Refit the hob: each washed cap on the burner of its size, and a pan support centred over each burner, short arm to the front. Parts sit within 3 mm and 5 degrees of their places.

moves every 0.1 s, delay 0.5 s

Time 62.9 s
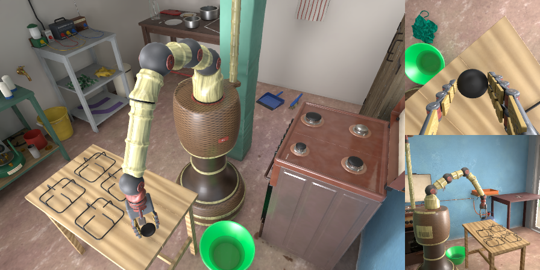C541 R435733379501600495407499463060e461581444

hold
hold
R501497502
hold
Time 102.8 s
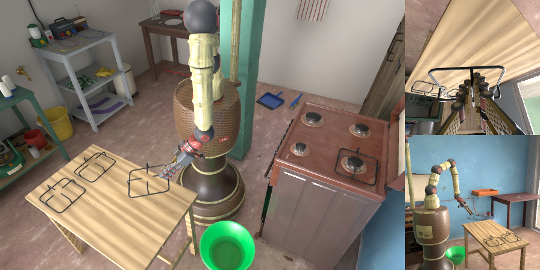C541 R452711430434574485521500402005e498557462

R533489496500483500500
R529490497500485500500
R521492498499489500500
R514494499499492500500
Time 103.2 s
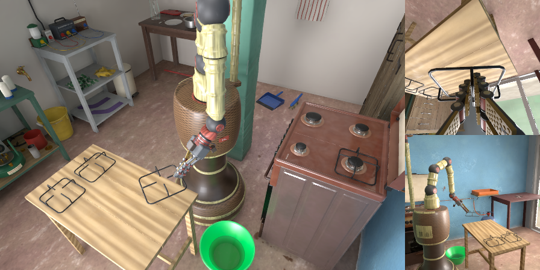C541 R468707427441574467548500412005e507553469

R507496499
hold
hold
hold
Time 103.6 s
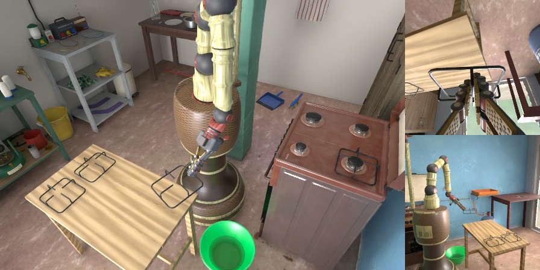C541 R482703425451574454569500427005e513548476

hold
hold
R499498501
R498499501
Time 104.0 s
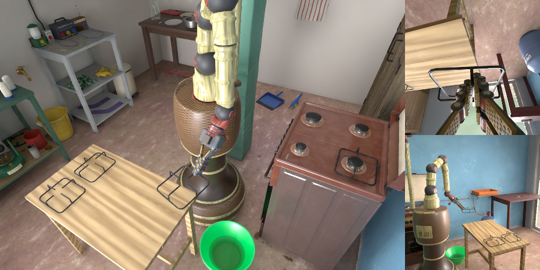C541 R486702425455574450574500432005e514547478

hold
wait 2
R509495500499495501500
R519492499499490501500
R529490500500485501500
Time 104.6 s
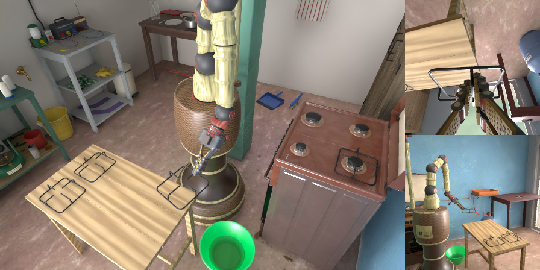C541 R486702425454574450573500432005e513548478

R534489500500482500500
R537488500500481500500
R538488501499480500500
R538487502499480500500
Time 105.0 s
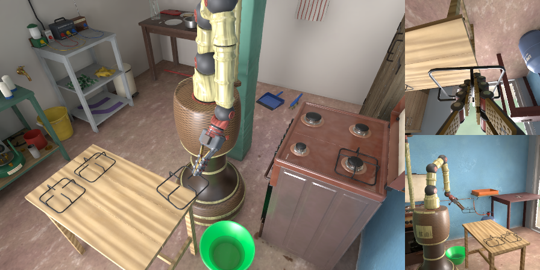C541 R487702424456574449575500434005e514547479

R538488504500480500500
R538488505500479500500
R538488506500479500500
R537488508500480500500
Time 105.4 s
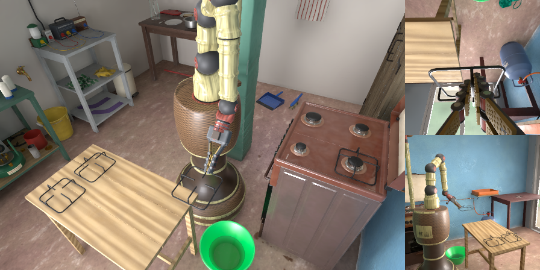C541 R501698424469573440589500454005e517544485

R537489508499480499500
R537491509499479499500
R537493510500479500500
R537495510500480500500
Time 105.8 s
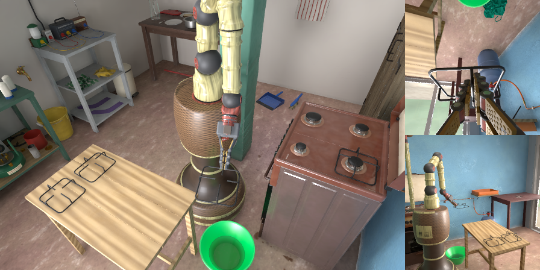C541 R517693425487573433598501482005e518540493

R537496511500480499500
R537496512499480499500
R537496512499479499500
R537496513500479499500
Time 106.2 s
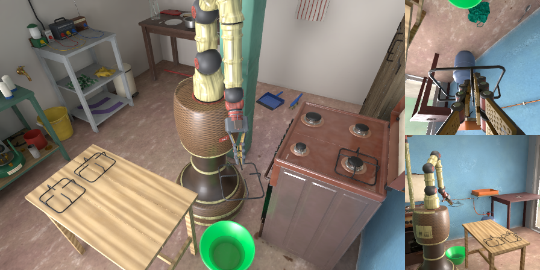C541 R533690428507573432599501511005e517538500

R537496513500480499500
R537496513500480499500
R537496513500479499500
R537496513500479499500
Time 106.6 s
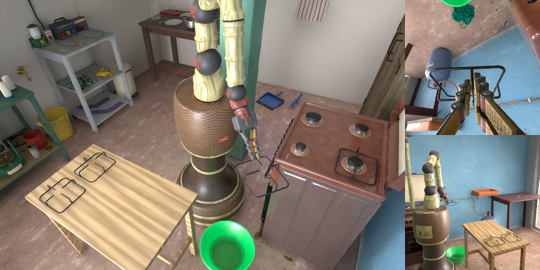C541 R549688432526573437592501539005e518537502

R537496514499480499500
R538496514499480499500
R539496514500480499500
R539496514500479499500
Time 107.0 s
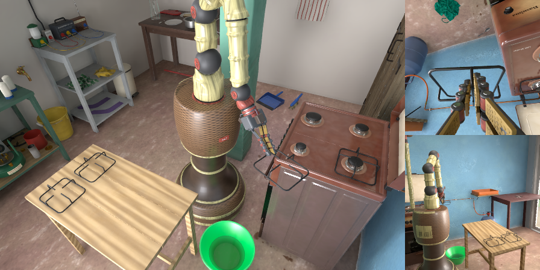C541 R568688438545574450574501567005e521537501

R539496514500479499500
R540496514500480499500
R540496514500480499500
R541495514500480498500
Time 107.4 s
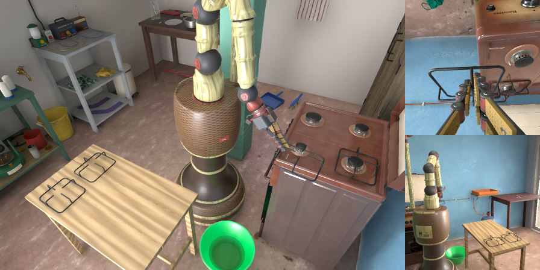C541 R582687443556574462554501584005e524537499

R541495515500480498500
R542495515500480499500
R543495515500480499500
R543495515500480498500
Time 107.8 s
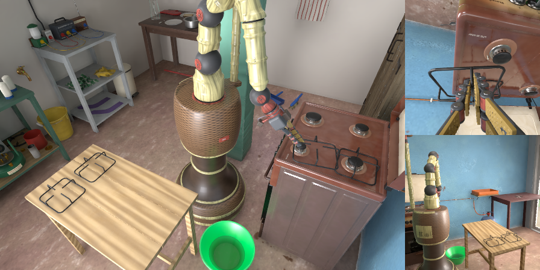C541 R599687449564574481527501596005e531538495

R544495515500480498500
R545495515500480499500
R546495516500480499500
R546495516500480498500
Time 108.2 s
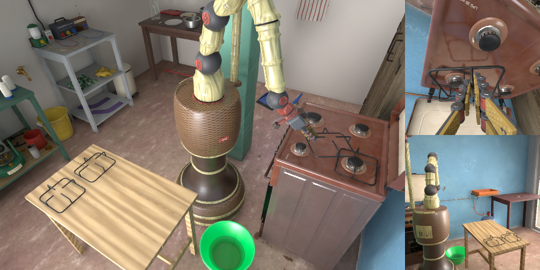C541 R617686455567574501498500600005e540540491

R546495516500481498500
R546495516500481498500
R548495517500481498500
R549495517500481499500
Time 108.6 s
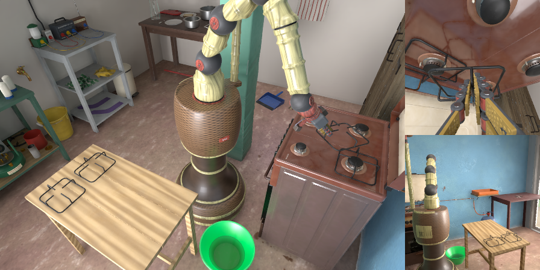C541 R637685462564574521469500595005e551545488

R550495517500481499500
R547496516501482498500
R541499514501485498500
R528502510501489498500
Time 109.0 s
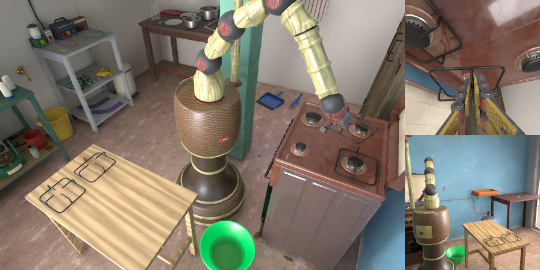C541 R657684468555574539442500582005e564553486

R516504506500493498500
R506502503500497498500
hold
hold
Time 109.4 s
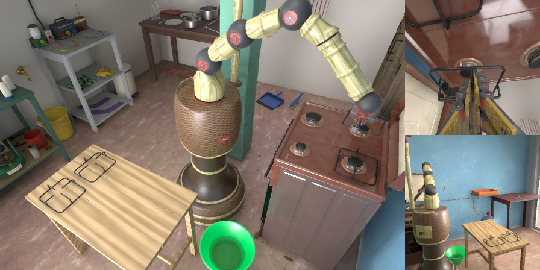C541 R678683475541574553421500562005e579567485

hold
hold
R499498500501500499500
R498503501
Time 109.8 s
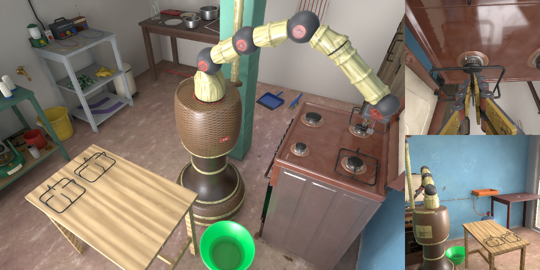C541 R687686478535574558414501551005e586576485

R498513501502500499500
R498524502
R498532501502499500500
R498532501
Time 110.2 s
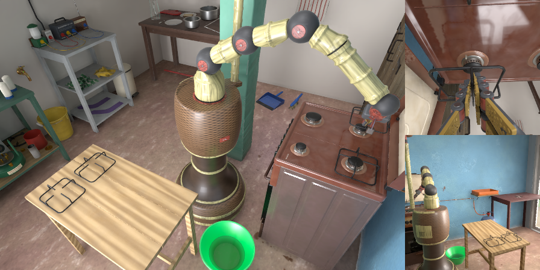C541 R687685478535574557414501552005e586576485

R498527501501500499500
R498518501
R498511500
R499504500
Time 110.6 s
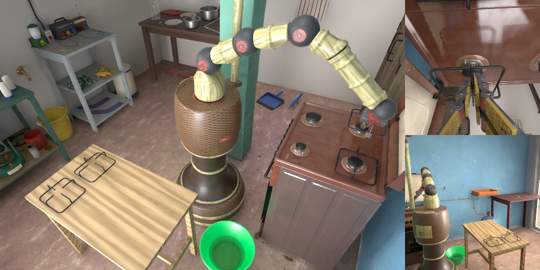C541 R687691479536573559414501551005e587580484

hold
R499500501
hold
hold
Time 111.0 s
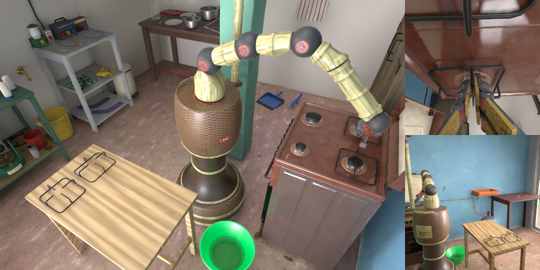C541 R687704479535572560414500551005e590589482

R499498500
hold
hold
R498498501
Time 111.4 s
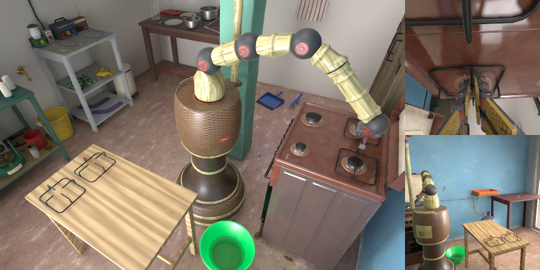C541 R687705479535572560414500551005e591590481

R498497501
hold
hold
hold
hold
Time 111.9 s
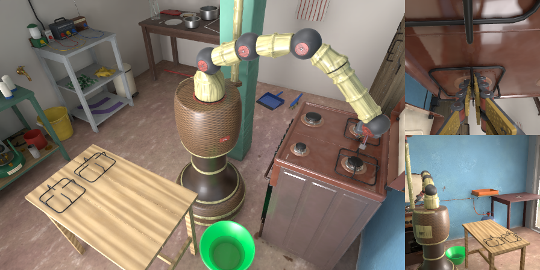C541 R687705479535572560414500551005e591590481

R499498500500500500518
hold
hold
hold
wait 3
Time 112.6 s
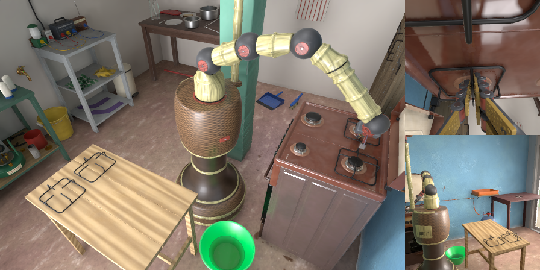C541 R687705479535572560414500551005e591590481

hold
R497493499
R496484497500501500500
R492471492500502500500
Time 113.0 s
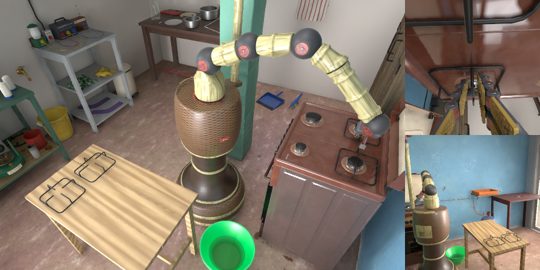C541 R687705478535572560414500551023e591590481

R488459488500503500500
R476461484500504500500
R461475482500506500500
R449491483500507500500
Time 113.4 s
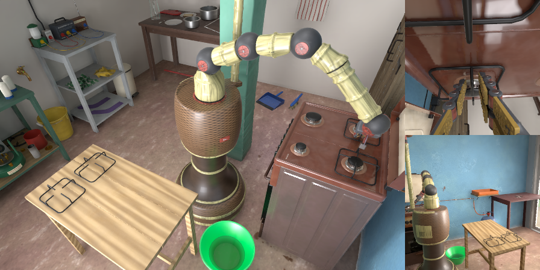C541 R686703478535572560414500551024e590588481

R444498484500507500500
R444500484500507500500
R444500484500508501500
R444501484500509501500
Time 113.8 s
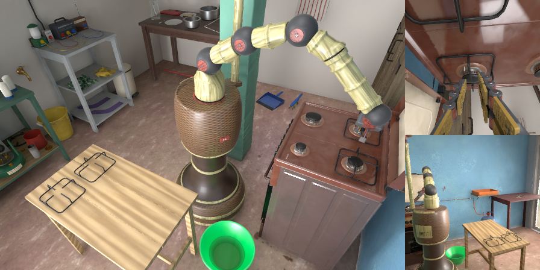C541 R679690472539572558417500556024e584578481

R444501484500509501500
R444501484500509501500
R444501484500510501500
R444501484500510501500
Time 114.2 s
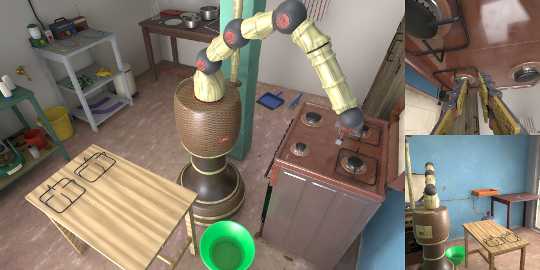C541 R657690465546572553424501565024e571565478

R444501484500510501500
R447501484500511501500
R452501485500510500500
R461500488500508500500
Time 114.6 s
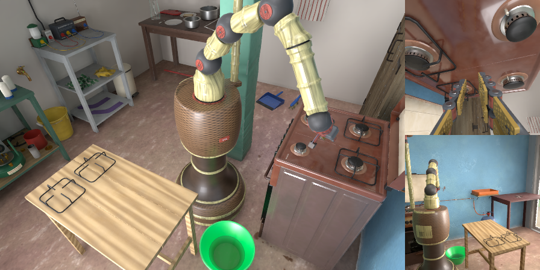C541 R633691458552572546434500575024e557557475

R471500491500506501500
R483500496500504501500
R493499498
hold
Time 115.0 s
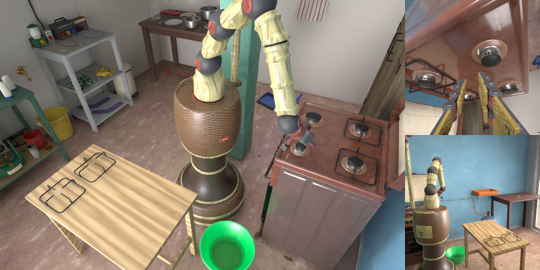C541 R610692451559572537447500585024e543551472

R499498500
hold
hold
hold
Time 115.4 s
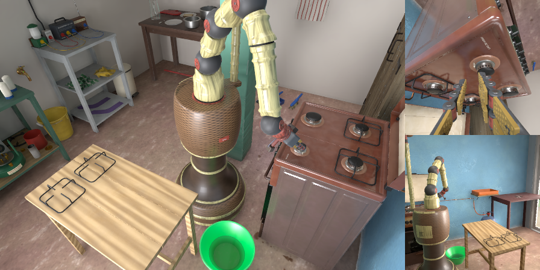C541 R600692448561572532454500589024e535549471

hold
R498498500
hold
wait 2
R486499497500503500500
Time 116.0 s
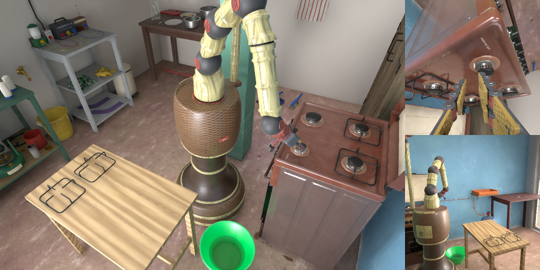C541 R600692448561572532454499589024e535549471

R472500492500507500500
R458500488500511500500
R450500485500513500500
R446500484500514501500
R445501483500515501500
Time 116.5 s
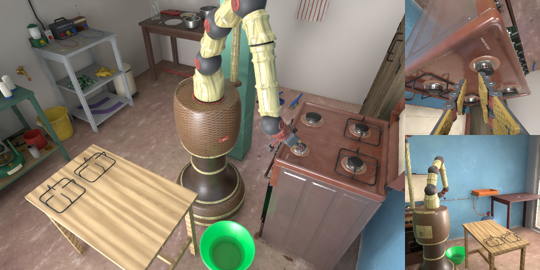C541 R599692448561572532454499589024e534549471

R445502483499515501500
R444502483500516501500
R444502483500516501500
R445504483500517501500
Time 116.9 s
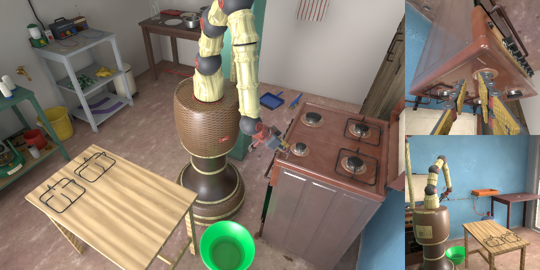C541 R581693442566572522469499595024e524547470

R445506484500517501500
R445507485500517501500
R444507486500517501500
R444508487500517501500
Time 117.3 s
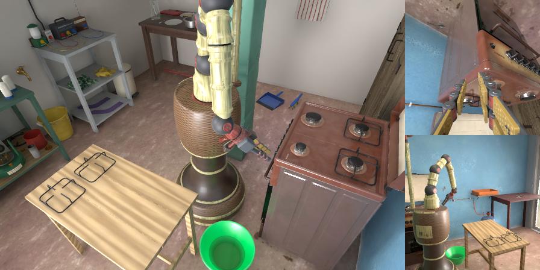C541 R558694435568573506492499600024e509546470

R444507489500518501500
R444507492500518502500
R443507495500518502500
R443507498500517501500
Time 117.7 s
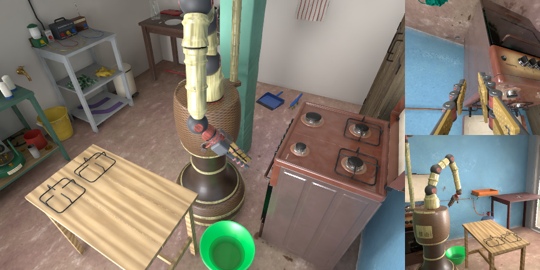C541 R534697429568573489516499599024e493547470

R442507501500518501500
R442507503500518501500
R443507507500518502500
R444507510501518502500
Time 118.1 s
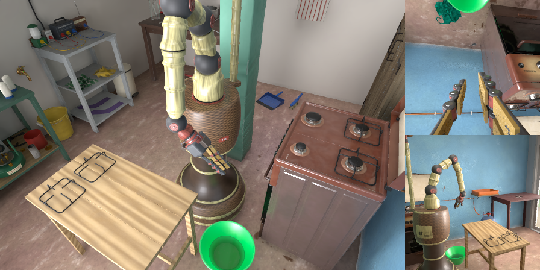C541 R510700425563573473541499591024e479549472

R445507513501517501500
R445507516500517501500
R445507519500518501500
R446506522501518501500
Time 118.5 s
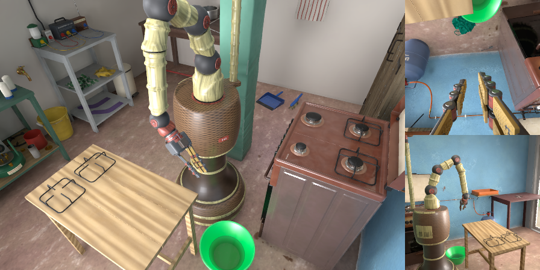C541 R485703425554573458562499578024e464551477

R448507524501518501500
R448507526501518501500
R449507529501518501500
R450507530501517501500
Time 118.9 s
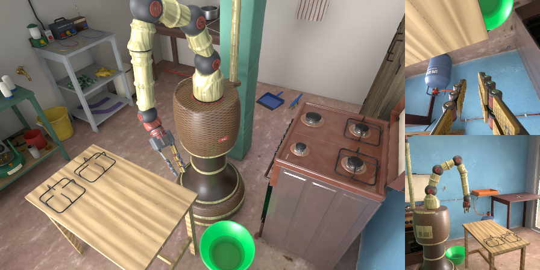C541 R461707432541574446580499560024e451553485

R452507531500517501500
R451507532500517501500
R451507533501517501500
R451507533501517501500
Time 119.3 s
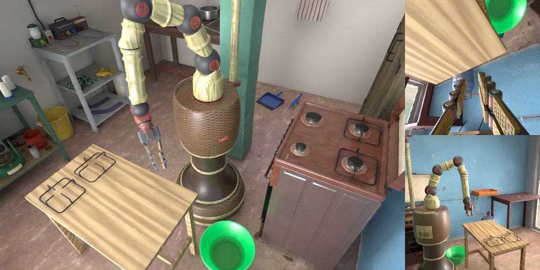C541 R439710442526574438592499538024e440556495

R452507533501517501500
R451506533501516501500
R451506533501516501500
R451507532501516501500
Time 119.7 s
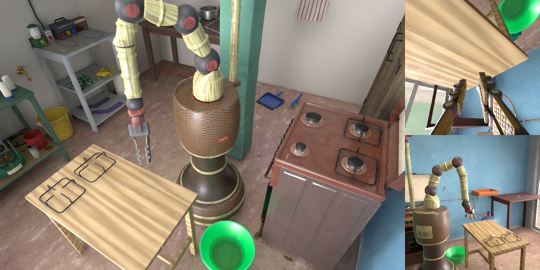C541 R419713456510574434599499515024e431559508

R452507532501515501500
R451506532501514500500
R451506533501514500500
R452507533501513501500
